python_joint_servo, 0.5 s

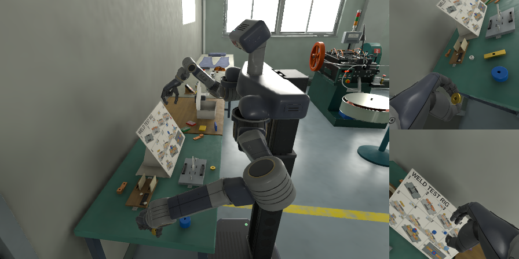R joints 76 76 -51 117 73 -99 29, 418 -319 343, 0 0 -100, 100 0 0, 35, tips 15 22 125, 23 72 126, 6 72 125, -10 40 66, -21 39 60. L joints 83 93 -120 91 135 -40 -73, 417 361 112, 0 0 -100, -62 79 0, 20, tips 15 -29 124, 24 -65 125, 6 -64 125, -10 -44 55, -22 -42 51. Torso joints 622. Base. Camera 257 882 805, 2 -88 -47, -100 -1 -2
right.servo_j([1.321, 1.326, -0.897, 2.050, 1.266, -1.731, 0.504])
right.gripper.move(0.035)
right.move_thumb(0.015, 0.022, 0.125)
right.move_index(0.023, 0.072, 0.126)
right.move_middle(0.006, 0.072, 0.125)
right.move_ring(-0.010, 0.040, 0.066)
right.move_little(-0.021, 0.039, 0.060)
left.servo_j([1.443, 1.628, -2.088, 1.586, 2.352, -0.702, -1.273])
left.gripper.move(0.020)
left.move_thumb(0.015, -0.029, 0.124)
left.move_index(0.024, -0.065, 0.125)
left.move_middle(0.006, -0.064, 0.125)
left.move_ring(-0.010, -0.044, 0.055)
left.move_little(-0.022, -0.042, 0.051)
torso.move(0.622)
base.move(0.000, 0.000, 0.000)

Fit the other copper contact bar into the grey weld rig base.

right.servo_j([1.451, 1.291, -0.936, 2.125, 1.242, -1.717, 0.531])
left.servo_j([1.423, 1.622, -2.110, 1.621, 2.328, -0.656, -1.243])
left.gripper.move(0.006)
left.move_thumb(0.016, -0.049, 0.118)
left.move_index(0.022, -0.054, 0.122)
left.move_middle(0.006, -0.056, 0.122)
left.move_little(-0.021, -0.041, 0.052)
